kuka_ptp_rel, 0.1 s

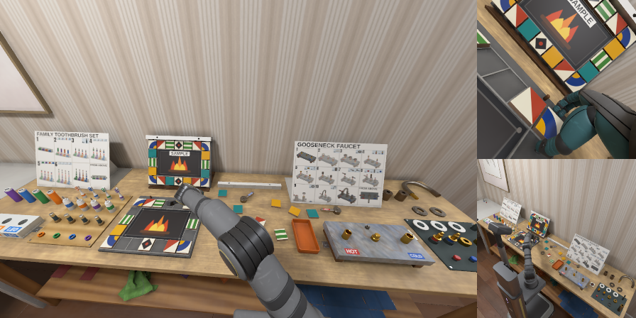R joints -52 46 -8 69 -32 43 66, 515 385 23, 2 0 -100, 100 1 2, 53, tips 13 6 105, 17 72 105, 3 72 105. Torso joints 363. Base. Camera 28 166 615, 83 5 -55, 7 -100 0

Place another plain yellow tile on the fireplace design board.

PTP_REL {A1 0.57, A2 -1.79, A3 0.19, A4 0.51, A5 0.39, A6 0.99, A7 -1.17}
GRIP(53.3)
